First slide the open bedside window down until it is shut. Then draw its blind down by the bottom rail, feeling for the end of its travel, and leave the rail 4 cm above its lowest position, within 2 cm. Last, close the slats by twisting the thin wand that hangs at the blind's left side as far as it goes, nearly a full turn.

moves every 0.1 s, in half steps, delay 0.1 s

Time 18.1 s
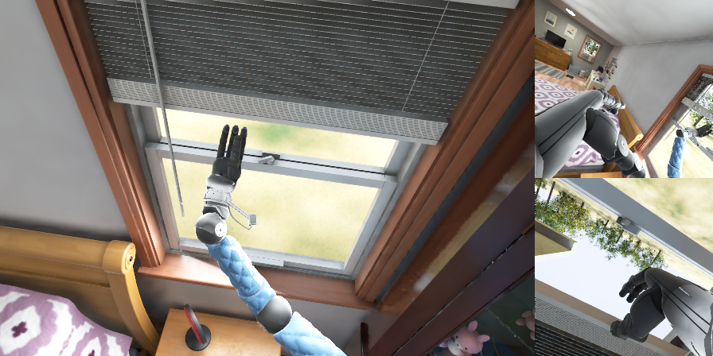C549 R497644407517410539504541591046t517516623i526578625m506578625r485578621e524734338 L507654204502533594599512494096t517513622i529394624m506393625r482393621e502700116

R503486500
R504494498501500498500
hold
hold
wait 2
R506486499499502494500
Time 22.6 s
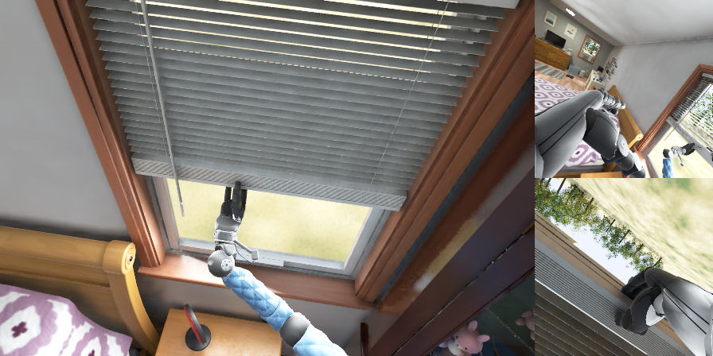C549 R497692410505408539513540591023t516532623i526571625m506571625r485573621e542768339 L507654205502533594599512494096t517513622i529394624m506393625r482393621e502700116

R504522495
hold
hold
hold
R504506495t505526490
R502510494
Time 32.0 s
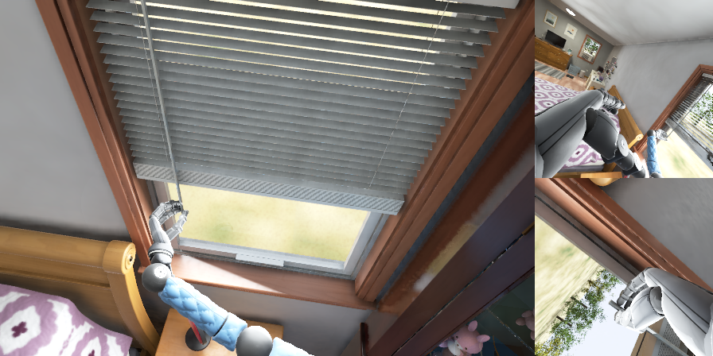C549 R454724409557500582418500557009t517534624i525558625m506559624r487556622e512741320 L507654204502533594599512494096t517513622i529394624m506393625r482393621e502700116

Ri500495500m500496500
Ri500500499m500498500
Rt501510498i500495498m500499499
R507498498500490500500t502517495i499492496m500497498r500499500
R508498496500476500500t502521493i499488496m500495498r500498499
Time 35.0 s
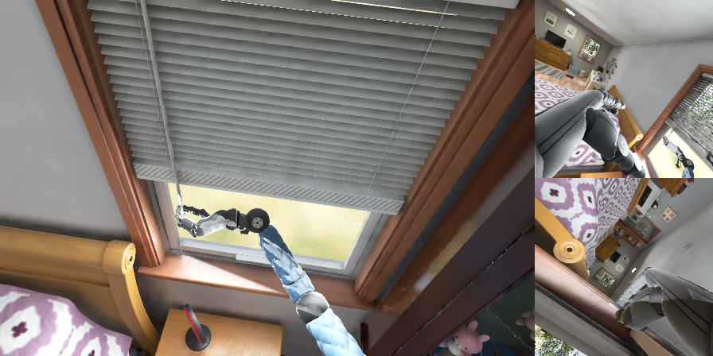C549 R457724409420500561439500420004t516536623i524556625m506557624r487556621e554758352 L507654204502533594599512494096t517513622i529394624m506393625r482393621e502700116

R506496499500496500500t500499500i500501500m500501500r500501500
Rt500499500i500501500m500501500r500501500
R502496497500510500500t500498500i500501500m500502500r500502500
R499498494500522500500t500498500i500502500m500502500r500502500
R498498493500530500500t500494500i501506500m500505500r500504499
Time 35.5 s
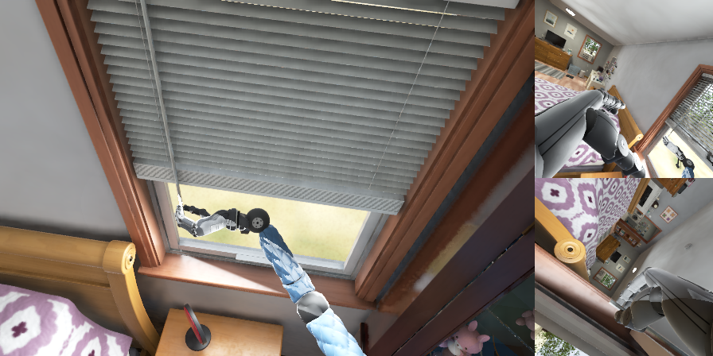C549 R457724409422500563437500422009t517534624i525559625m506559625r486559621e554758352 L507654204502533594599512494096t517513622i529394624m506393625r482393621e502700116

R496498492500534500500t500496500i501507499r499505500
R496496492500534500500i500504500
R496496492502534501500i500501500
R496496492502536501500i500499500r500501500
R496496492500536500500
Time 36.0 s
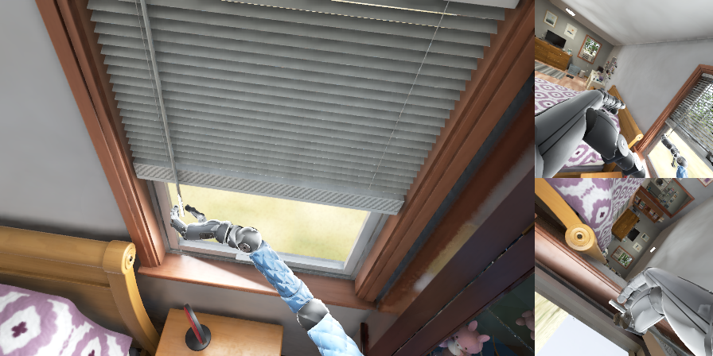C549 R456724409446500584416501446018t516530624i525565625m506564625r486564621e555764349 L507654205502533594599512494096t517513622i529394624m506393625r482393621e502700116

R496494495499536502500
R497496498500536500500
R497498498500536500500
R498496496502536501500
R498496496503538500500
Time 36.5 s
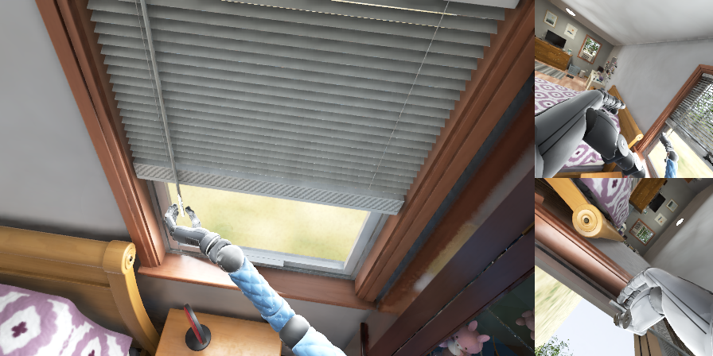C549 R455724409477501597403500477018t516530624i525564625m506564625r486564621e541769339 L507654204502533594599512494096t517513622i529394624m506393625r482393621e502700116

R497498498501538498500e436492442
R496498499500536500500
R497496500500536500500
R497496500500536500500
R498498499501536498500
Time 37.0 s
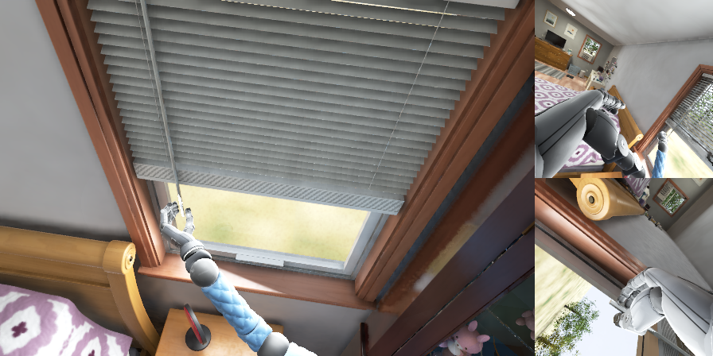C549 R455724409511501599401500511018t516530624i525564625m506564625r486564621e526766325 L507654204502533594599512494096t517513622i529394624m506393625r482393621e502700116

R497498500501536498500
R497496500500536500500t500503500i500497500m500496500r500497500
R497496500500536500500t500505500i499494500m500494500r500495500
R497496500500536500500t500505500m500494500r500495500
R499494502500530500500t500505500i499494500m500494500r500495500
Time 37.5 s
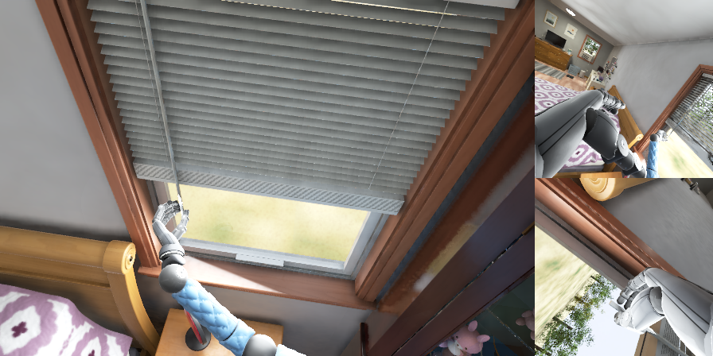C549 R454725409544500590410500544011t516533624i525560625m506560625r486561621e516754320 L507654204502533594599512494096t517513622i529394624m506393625r482393621e502700116

R502494501500524500500t501500500i499494500m500494500r500495500
R504496501500514500500i499494499m500494499r500495500
Rt500506498i500497498m500498498r501493500
Rt500515495i500495497m500497497
Rt501522493i499491496m500495497r500497499
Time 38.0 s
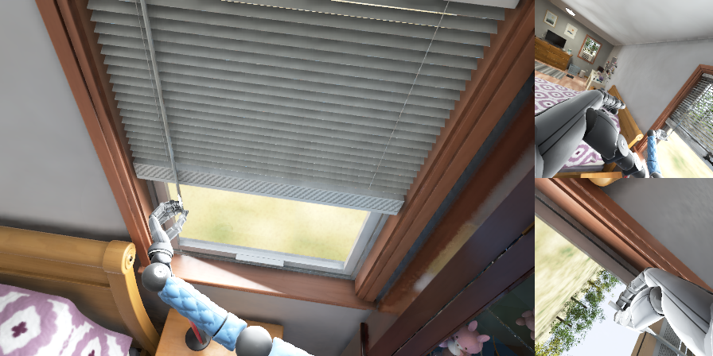C549 R454724409557500582418500557006t517533624i524555625m506555625r487554622e512740320 L507654204502533594599511494096t517513622i529394624m506393625r482393621e502700116

R507496498502498501500t502522492r500495498
R505498496502488501500r501494497
R507498498500478500500t502520493i499490496m500494497
R508498496499470502500
R511498496499464502500
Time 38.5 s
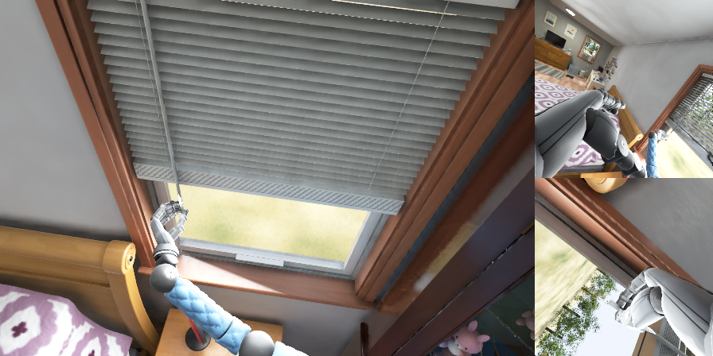C549 R454724409547500588412501547004t516535624i524555624m506555625r487554622e514748320 L507654204502533594599512494096t517513622i529394624m506393625r482393621e502699116

R511498496500462500500
R512498497502462501500
R511498498502462501500
R511496498499462502500
R511496498499462502500
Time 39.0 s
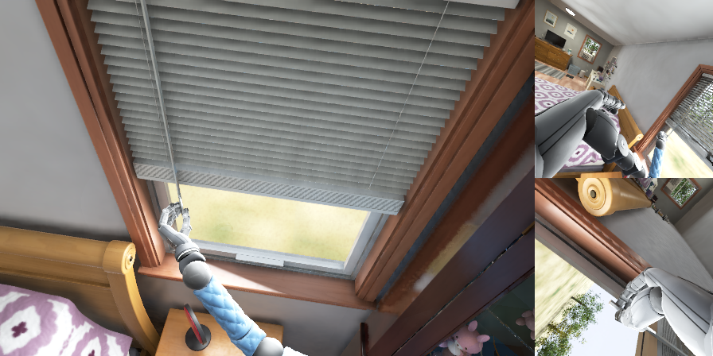C549 R455724409512500599401501512004t516535624i524555624m506556625r487555622e522764321 L507654204502533594599512494096t517513622i529394624m506393625r482393621e502700116

R513496500500462500500
R513496500500462500500
R512496501499462502500
R512496501499462502500
R512496501499462502500e555494551
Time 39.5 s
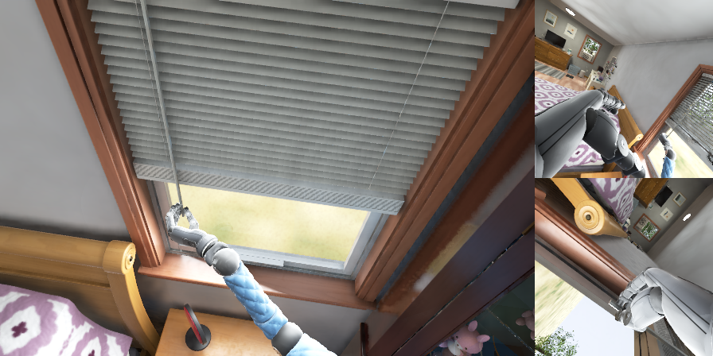C549 R455724409476500597403501476004t516535624i524555624m506556625r487555622e536770333 L507654204502533594599512494096t517513622i529394624m506393625r482393621e502700116

R512496501499462502500e554488548
R512496501499462502500e554480548
R510496503499462502500e549474544
R510498503498462499500e537470537
R510498503498462499500e523470529
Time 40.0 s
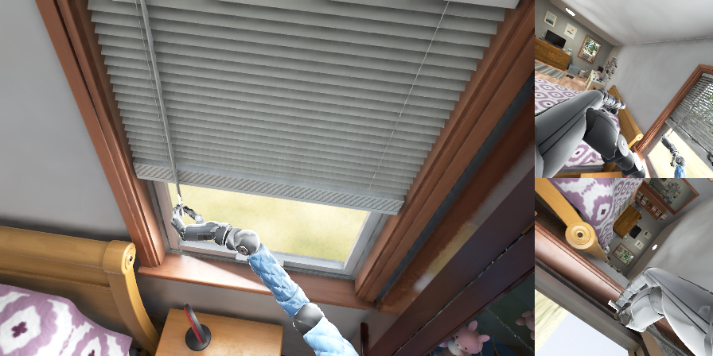C549 R456724409443500582418501443004t516535624i524555624m506556625r487555622e552766346 L507654205502533594599512494096t517513622i529394624m506393625r482393621e502700116

R509496504497462500500e507468520
R508496503497466500500
R509496502499474502500
R507496500499486502500
hold
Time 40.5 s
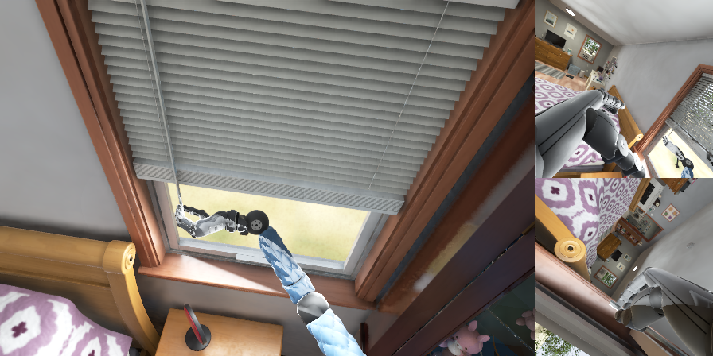C549 R456724409421500561439500421004t516535624i524555624m506556625r487555622e554759352 L507654205502533594599512494096t517513622i529394624m506393625r482393621e502700116

hold
Rt503520493i499491497r501493496
R504496498500500500500t502513496i500494498m500496499r500495498
R506496499500498500500t500503499i500498499m500499499r500499500
R506496499497496500500t500499500i500501500m500501500r500501500
R506496499497496500500t500499500i500501500m500501500r500501500
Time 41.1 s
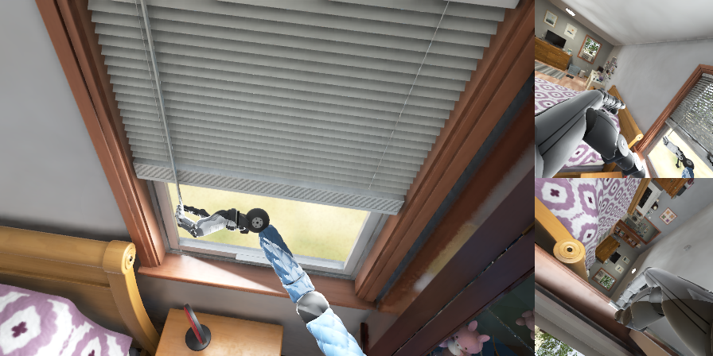C549 R456724409420500560440501420006t517534624i524556625m506557625r487556622e554758352 L507654204502533594599512494096t517513622i529394624m506393625r482393621e502700116

R504496498500500500500t500498500i500502500m500502500r500502500
R502498497500512500500t500498500i500502500m500502500r500502500
R499498494500522500500t500495499i501506499m500507499r499507499
R498498493500530500500t500497500
R496498492500534500500i500504500m500504500r499506499
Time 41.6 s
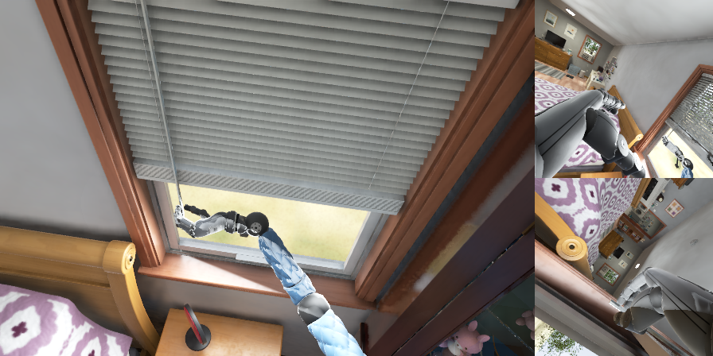C549 R457724409426500568432500426015t517530623i525561624m506562625r486561622e555759351 L507654204502533594599512494096t517513622i529394624m506393625r482393621e502700116

R496498492500536500500m500501500r500502500
R496496492500536500500
R496496492500536500500
R496496495500536500500
R498496496502536501500
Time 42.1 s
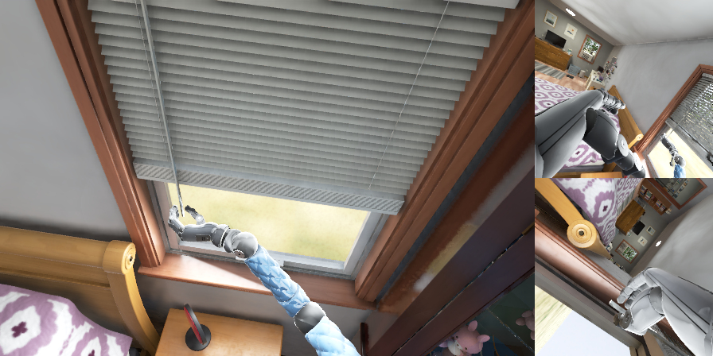C549 R456725409453501588412500453019t516529624i525564625m506564625r486565621e553765347 L507654204502533594599512494096t517513622i529394624m506393625r482393621e502700116

R498496496502536501500
R497496498500536500500
R497496498500536500500
R497496498500536500500
R497498498500538500500
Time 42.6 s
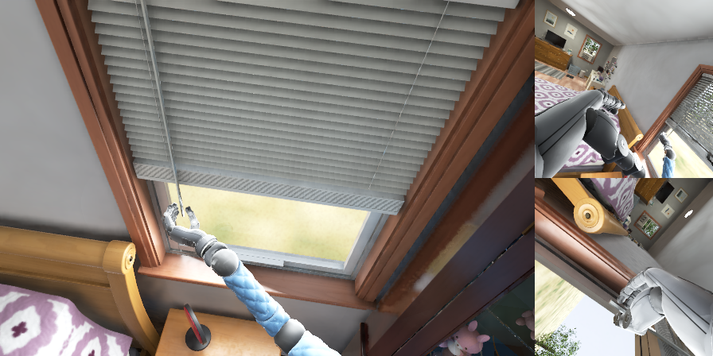C549 R455724409485500599401500485019t516529624i525564625m506564625r486565621e538769336 L507654204502533594599512494096t517513622i529394624m506393625r482393621e502700116

R497496498501538498500e439484445
R497496498501536498500
R497498500500536500500
R497498500500536500500
R497496500501536498500
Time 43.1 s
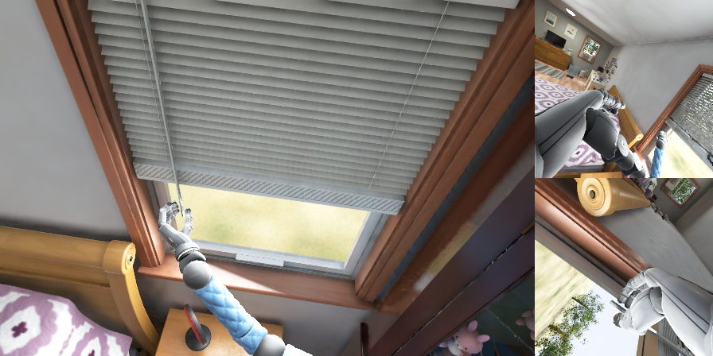C549 R455725409519501598402500519019t516529624i525564625m506564625r486565621e523764323 L507654204502533594599512494096t517513622i529394624m506393625r482393621e502700116

R497496500501536498500t500505500i500496500m500496500r500495500
R497496500500536500500t500506500i500495500m500495500r501494500
R499496502500534500500t500506500i500495500m500495500r501494500
R500496503502530501500t500501500i500495500m500495500r501494499
R502496501502522501500i500495500m500495500r501494499
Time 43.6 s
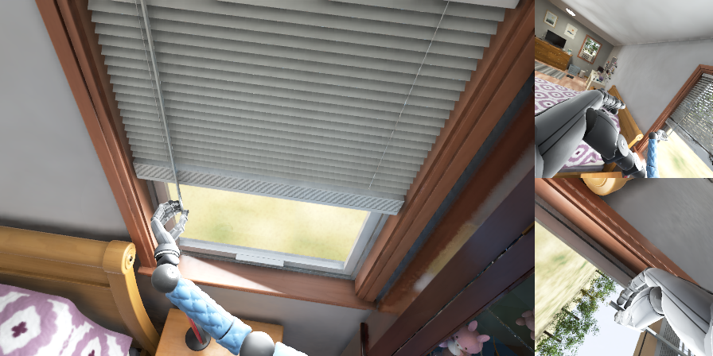C549 R454724409550500586414500550009t516533624i525559625m506559625r486558621e514749320 L507654204502533594599512494096t517513622i529394624m506393625r482393621e502700116

R503496500500510500500i499495500m500495500r501494500
Ri500496500m500497500r500500499
Rt501509498i500497499m500499499r500498499
Rt502517495i500494497m500498498r500497499
R507496498500496500500t503523492i499490495m500495497r500498499
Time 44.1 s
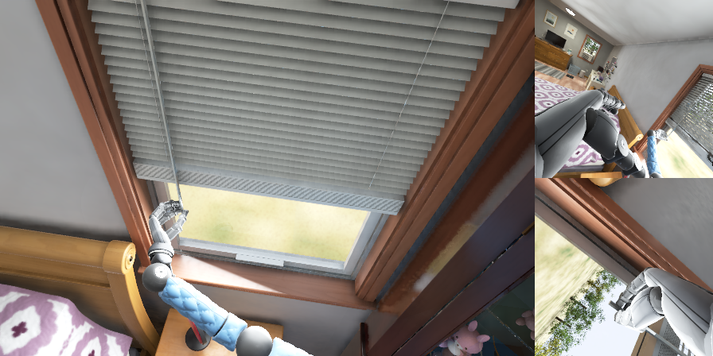C549 R454724409557500582418500557006t517534624i524555625m506556625r487555621e512741320 L507654204502533594599512494096t517513622i529394624m506393625r482393621e502700116

R505496496500488500500t502521492r500497499
R506498495500478500500i499489495m500494497r500496498
R508498496500468500500r500497499
R509498494500462500500
R511498496500462503500
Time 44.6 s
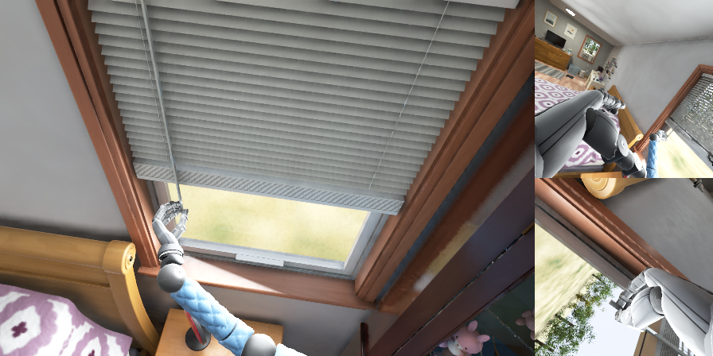C549 R454724409539500592408501539004t516535624i524555624m506556624r487555621e515753320 L507654204502533594599512494096t517513622i529394624m506393625r482393621e502700116

R510496497500462503500
R510496497500462500500
R510496497500462500500
R511496498500462500500
R511496498500462500500
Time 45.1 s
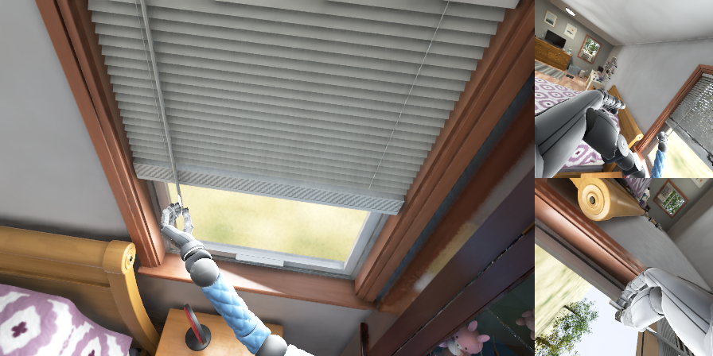C549 R455724409504500600400501504004t516536623i524555624m506556624r487556621e525766323 L507654204502533594599512494096t517513622i529394624m506393625r482393621e502700116

R511496498499462502500
R511496498499462502500
R511496498499462502500
R510496500499462502500e556492549
R510496500499460502500e554486548
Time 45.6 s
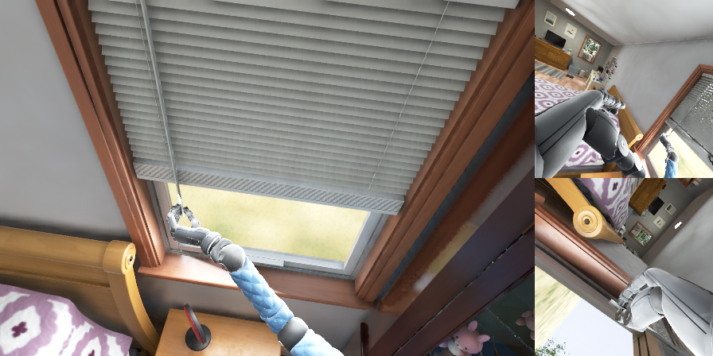C549 R455724409468500595405501468004t516536623i524556624m506556624r487556621e540769337 L507654205502533594599512494096t517513622i529394624m506393625r482393621e502700116

R510496500499460502500e553480547
R510496500498462499500t503519493i499488496r500495498e546474542
R510496500498462499500e535470536
R509498502497460500500e521470526
R509498502499462502500
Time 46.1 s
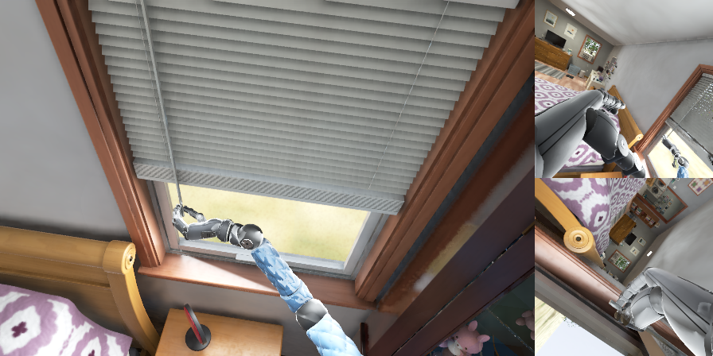C549 R456724409436500577423501436004t517536623i524556625m506556624r487555621e554764349 L507654205502533594599512494096t517513622i529394624m506393625r482393621e502700116

R509496502499468502500
R507496500497476500500
hold
R505496496500498500500
hold
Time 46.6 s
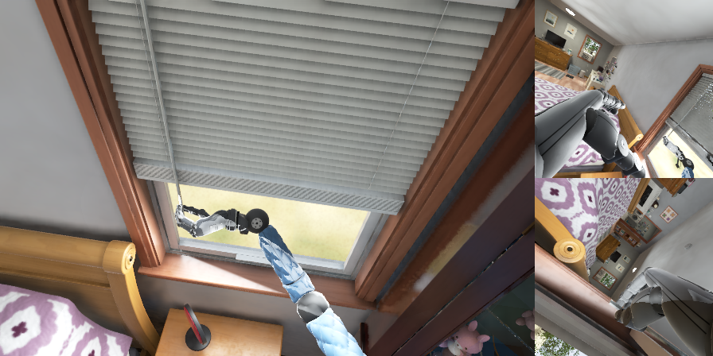C549 R456724409421500561439501421004t517536623i524555625m506556624r487555621e554758352 L507654205502533594599512494096t517513622i529394624m506393625r482393621e502700116

hold
R504496495500500500500
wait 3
R504496498499498502500t502515495i499491496m500495498r500497499
R506496499497496500500t500505499i500497499m500498500r500499500
R506496499497496500500t500499500i500501500m500501500r500501500
Rt500499500i500501500r500501500
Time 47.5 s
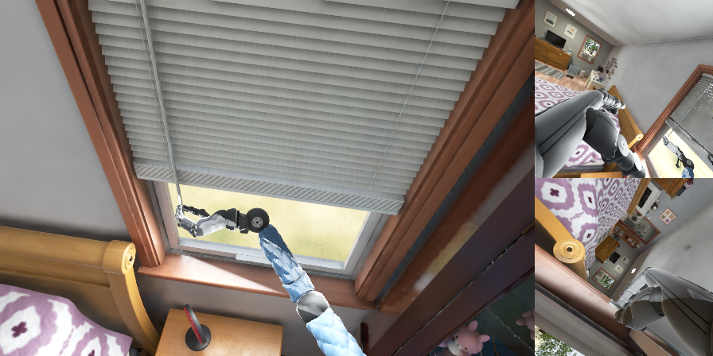C549 R456724409420500560440500420005t517535624i524556625m506556625r487556621e554757352 L507654204502533594599512494096t517513622i529394624m506393625r482393621e502700116

R504496498500508500500t500498500i500502500m500502500r500502500
R501498496500520500500t500498500i500502500m500502500r500502500
R498498493500530500500t500495499i501506499m500506499r499508500
R496498492498534499500t500496500i501507499r499507499
R496498492500536500500t500498500i500505500r500505499
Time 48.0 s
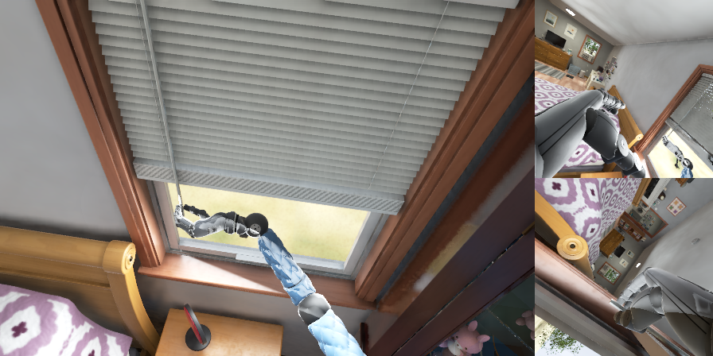C549 R456724409428500569431500428012t517532624i525560625m506560625r486560622e556760351 L507654204502533594599512494096t517513622i529394624m506393625r482393621e502700116

R496496492502536501500i500501500r500501500
R496496492500534500500
R498496493500536500500
R496496495500536500500
R496496495500536500500
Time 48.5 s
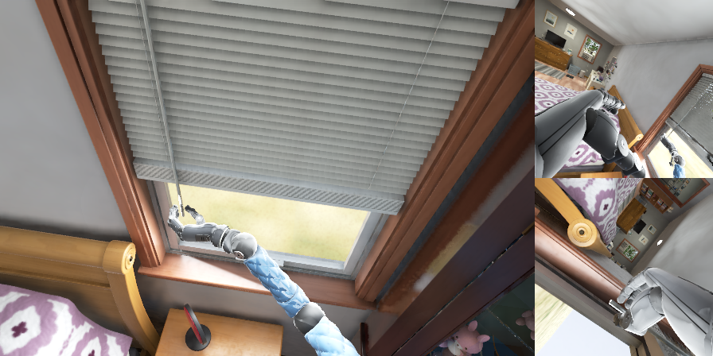C549 R456724409455500589411500455018t516529624i525564624m506564624r486565621e551766346 L507654205502533594599512494096t517513622i529394624m506393625r482393621e502700116

R497496498500538500500
R497496498502538501500
R497496498502536501500e437502443
R498498499500536500500
R498498499501536498500
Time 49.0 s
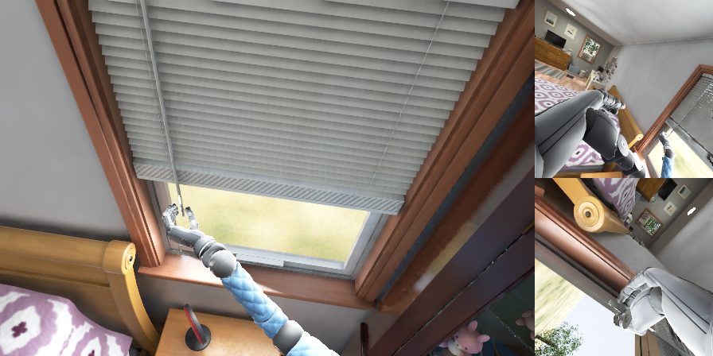C549 R455724409487500599401499487018t516530624i525564624m506564624r486565621e535769333 L507654204502533594599512494096t517513622i529394624m506393625r482393621e502700116

R497498498501536498500
R496498499500536500500
R497496500500538500500
R497496500501538498500
R497496500501536498500t500503500i500498500m500498500r500497500
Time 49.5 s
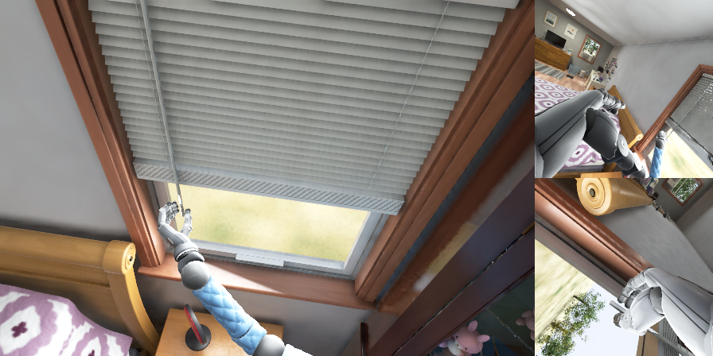C549 R455725409522501598402500522018t516530624i525564624m506564624r486565621e521763322 L507654204502533594599512494096t517513622i529394624m506393625r482393621e502700116

R497496500500534500500t500506500i500496500m500496500r500494500
R499496502500534500500i500496500
R499496502500530500500t500505500i500496500m500496500r501494500
R502496501500524500500t500500499i500496500m500496500r501494500
R503496500500514500500t500499499i500496500m500496500r501494500
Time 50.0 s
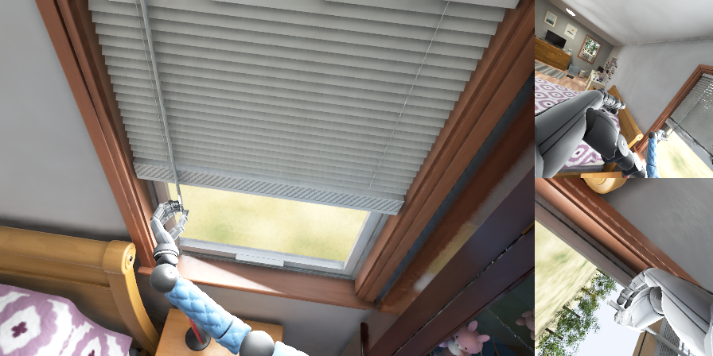C549 R454724409552500586414500552010t516533624i525560625m506560624r486558621e513746320 L507654204502533594599512494096t517513622i529394624m506393625r482393621e502700116

Ri500495500m500496500r500499499
Ri500495500m500496500
Ri500498500m500495500r500500499
R507496498500498500500t501505499i500497498m500499499
R507498498500490500500t502512497i499493497m500498498r500499500
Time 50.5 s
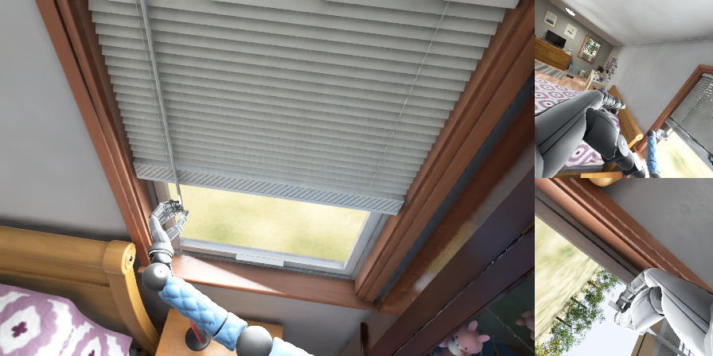C549 R454724409557500582418500557007t516532623i524555625m506555625r487556621e512741320 L507654204502533594599512494096t517513622i529394624m506393625r482393621e502700116

R508498496500480500500t502519494i499490496m500496497r500498499
R509498494500470500500i499490496
R509498494500464500500t502518494i499488496m500494498r500498499
R511498496502462501500i499488495m500494497
R511498496502464501500
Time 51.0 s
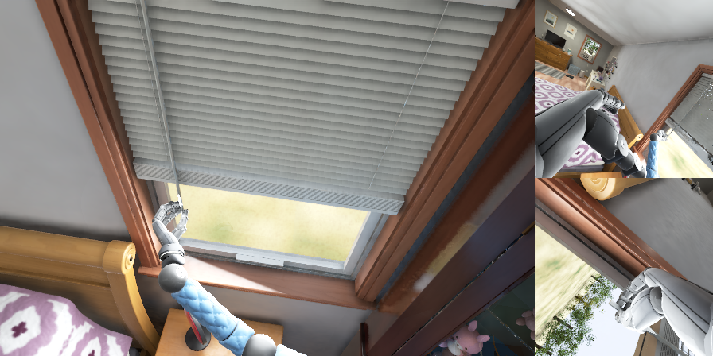C549 R454724409538500593407501538004t516535623i524555625m506556624r487555621e516756320 L507654204502533594599512494096t517513622i529394624m506393625r482393621e502700116

R511498498500464500500
R511496498500464500500
R511496498500464500500
R511496498500464500500
R511496498500462500500
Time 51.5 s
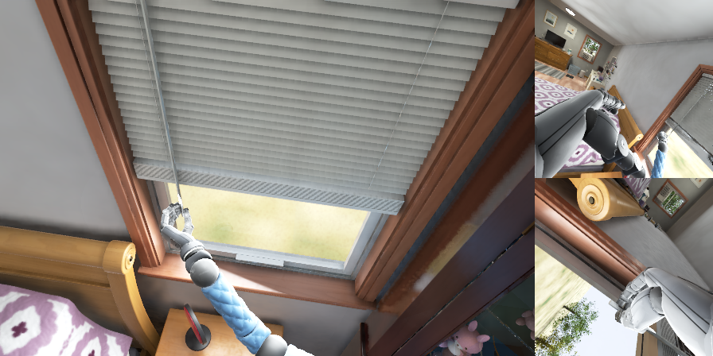C549 R455724409503500600400500503004t516535623i524555625m506555624r487555621e526767325 L507654204502533594599512494096t517513622i529394624m506393625r482393621e502700116

R513496500500462500500
R512496501500462500500
R512496501500464500500e553494549
R510496500499464502500e553488547
R510496500499464502500e553482547
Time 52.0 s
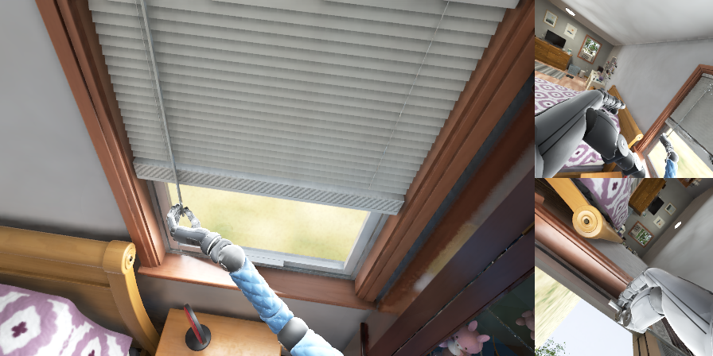C549 R455724409468499595405501468004t516535623i524555625m506556624r487555621e542769338 L507654204502533594599512494096t517513622i529394624m506393625r482393621e502700116

R510496500498468499500e545480541
R509496502498474499500e530482530
R506496499500484500500e515488516
hold
hold
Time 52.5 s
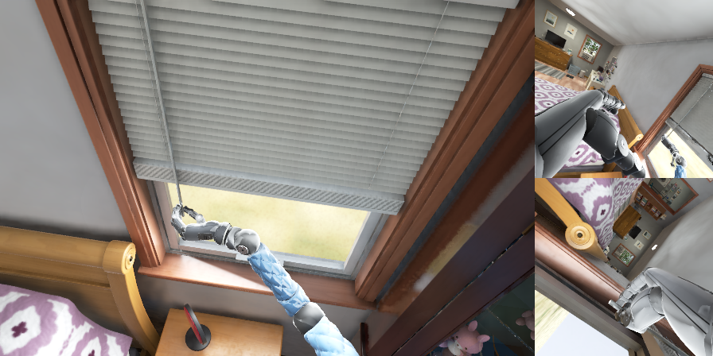C549 R456724409445500583417500445004t516535623i524555625m506556625r487556621e552766347 L507654205502533594599512494096t517513622i529394624m506393625r482393621e502700116

hold
R504496498500498500500t501508498i499494498m500496499r500498499
R506496499500496500500t500501500i500499500m500499500r500499500
R506496499499496502500t500499500i500501500m500501500r500501500
Rt500498500i500501499m500501499r500502500
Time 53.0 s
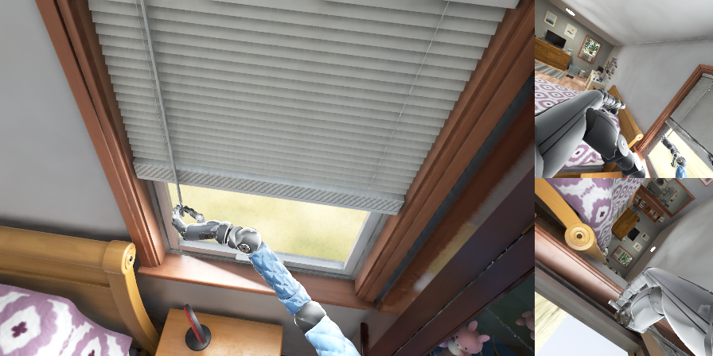C549 R456724409443500582418500443006t516535623i524557625m506557625r487557621e553765348 L507654204502533594599512494096t517513622i529394624m506393625r482393621e502700116

R504496498500498500500t500498500i500502499m500502499r500502500
R506496495t500501500i500499500m500499500r500499500
R516498482t500495500i500505500m500505500r500505500
R525498466t500489500i501513499m500511500r499508499
R526496455t500484500i502517499m500512499r499513500
